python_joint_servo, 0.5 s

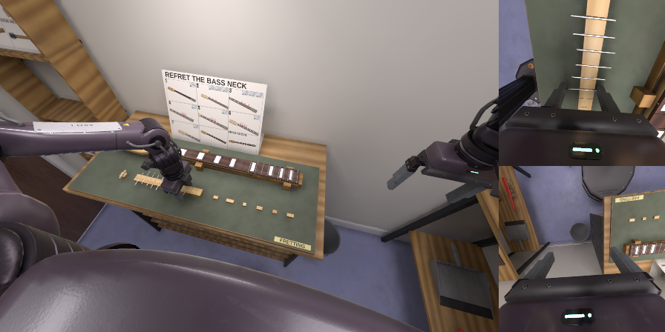R joints -22 134 25 119 -65 33 145, 420 -291 304, 0 0 -100, 0 100 0, 110. L joints 90 70 -120 108 -61 -9 37, 386 344 40, 0 0 -100, 100 2 0, 59. Torso joints 836. Base. Head 16 54. Camera 127 21 676, 56 16 -82, 27 -96 0
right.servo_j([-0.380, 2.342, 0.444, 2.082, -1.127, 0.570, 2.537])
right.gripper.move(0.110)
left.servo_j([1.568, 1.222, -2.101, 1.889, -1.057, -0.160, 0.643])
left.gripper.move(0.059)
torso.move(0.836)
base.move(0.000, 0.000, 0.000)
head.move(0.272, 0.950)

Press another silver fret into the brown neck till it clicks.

right.servo_j([-0.379, 2.340, 0.443, 2.084, -1.127, 0.568, 2.538])
left.servo_j([1.577, 1.230, -2.096, 1.900, -1.070, -0.162, 0.645])
left.gripper.move(0.049)
